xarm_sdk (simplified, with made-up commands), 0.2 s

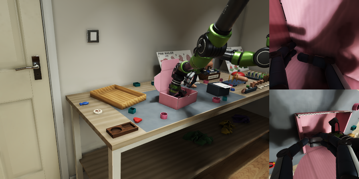R 540 -77 909, 10 44 -89, -21 89 41, 32, tips 0 -25 145, 12 24 146, -12 24 147. L 592 -27 793, 25 -42 -87, -5 89 -45, 13, tips 0 -27 116, 12 -56 147, -12 -56 147. Base. Camera -257 910 1277, 78 -54 -32, -56 -83 3
right.set_servo_cartesian([539.9, -77.3, 909.3, 155.2, 10.2, -171.4])
right.set_gripper_position(218)
right.move_thumb(0.0, -25.1, 145.3)
right.move_index(11.5, 24.2, 146.4)
right.move_middle(-11.5, 24.4, 146.5)
left.set_servo_cartesian([592.3, -26.9, 792.9, -152.8, 11.5, -171.1])
left.set_gripper_position(85)
left.move_thumb(0.0, -26.5, 115.9)
left.move_index(11.5, -56.2, 147.1)
left.move_middle(-11.5, -56.4, 147.0)
base.move(0.0, 0.0, 0.0)

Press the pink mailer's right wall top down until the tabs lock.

right.set_servo_cartesian([541.9, -78.3, 907.8, 155.1, 10.0, -171.3])
right.set_gripper_position(220)
right.move_thumb(0.0, -25.8, 145.2)
right.move_index(11.5, 24.4, 146.4)
right.move_middle(-11.5, 23.8, 146.8)
left.set_servo_cartesian([591.5, -26.6, 784.8, -152.9, 11.4, -171.0])
left.set_gripper_position(127)
left.move_thumb(0.0, -22.4, 119.5)
left.move_index(11.5, -58.2, 146.9)
left.move_middle(-11.5, -58.1, 146.7)
base.move(0.0, -0.1, 0.0)
